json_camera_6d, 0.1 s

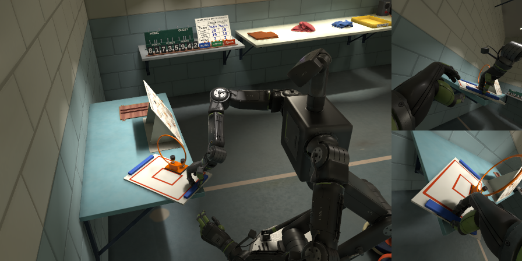R -1 247 1525, 3 86 51, -83 -26 49, 15, tips 13 30 124, 22 60 126, 5 60 125, -10 43 56, -22 42 51. L 51 347 1336, -23 -36 91, 81 44 38, 39, tips 15 -20 124, 24 -74 125, 7 -74 125, -10 -41 66, -21 -39 59. Base. Camera 1724, -6 -86 -51
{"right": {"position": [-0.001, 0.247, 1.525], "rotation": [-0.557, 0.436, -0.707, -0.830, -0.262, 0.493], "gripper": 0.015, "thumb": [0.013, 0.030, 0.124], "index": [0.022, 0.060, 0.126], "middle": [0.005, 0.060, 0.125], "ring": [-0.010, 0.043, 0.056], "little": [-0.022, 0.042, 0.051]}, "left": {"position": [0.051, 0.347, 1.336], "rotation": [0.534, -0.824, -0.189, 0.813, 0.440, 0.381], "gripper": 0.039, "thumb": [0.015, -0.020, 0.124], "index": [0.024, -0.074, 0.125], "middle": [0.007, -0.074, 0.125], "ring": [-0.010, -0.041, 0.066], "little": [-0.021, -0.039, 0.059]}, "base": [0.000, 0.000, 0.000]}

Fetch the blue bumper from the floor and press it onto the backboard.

{"right": {"position": [-0.001, 0.246, 1.525], "rotation": [-0.558, 0.435, -0.707, -0.830, -0.262, 0.493], "gripper": 0.000, "thumb": [0.020, 0.071, 0.104], "index": [0.020, 0.036, 0.116], "middle": [0.005, 0.041, 0.115], "ring": [-0.011, 0.043, 0.056], "little": [-0.022, 0.042, 0.051]}, "left": {"position": [0.051, 0.347, 1.337], "rotation": [0.534, -0.824, -0.189, 0.813, 0.440, 0.381], "gripper": 0.038, "thumb": [0.015, -0.020, 0.124], "index": [0.024, -0.074, 0.125], "middle": [0.007, -0.074, 0.125], "ring": [-0.010, -0.041, 0.065], "little": [-0.021, -0.039, 0.059]}, "base": [0.000, 0.000, 0.000]}
